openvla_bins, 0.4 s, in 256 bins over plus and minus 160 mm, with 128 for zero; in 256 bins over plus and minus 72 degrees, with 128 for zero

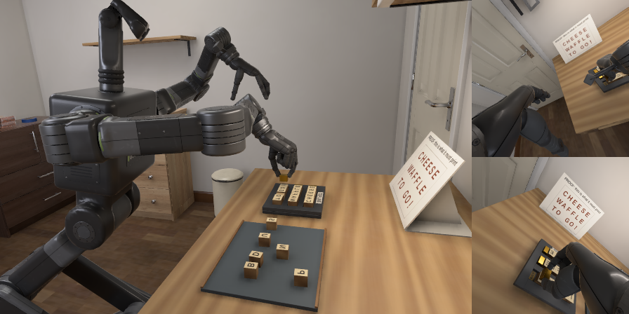R 145 49 993, 5 96 28, 95 4 -31, 9, tips 16 30 124, 16 64 125, 7 45 63, -10 42 56, -22 41 51. L 48 -213 1162, 5 96 28, -99 1 14, 96, tips 15 12 123, 21 -106 124, 4 -106 125, -13 -107 122, -28 -104 102. Base. Camera 406, -5 -96 -28

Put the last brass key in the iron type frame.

130 130 135 128 128 128 0 128 125 129 128 131 129 128 128 128 128 128 128 128 128 128 128 128 128 128 128 128 255 128 128 128 128 128 128 128 128 128 128 128 128 128 128 128 128 128 128
